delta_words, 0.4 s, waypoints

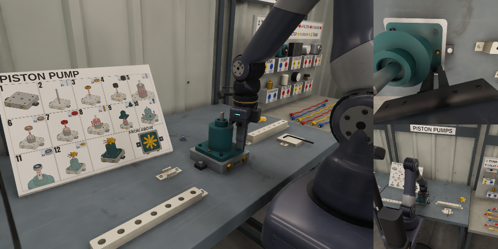R 166 297 651, 0 100 0, 51 0 86, 13. Base. Camera 352, 0 34 94, 100 -1 0

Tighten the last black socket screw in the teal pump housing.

R right 1 away 3 ccw 46 B500500500
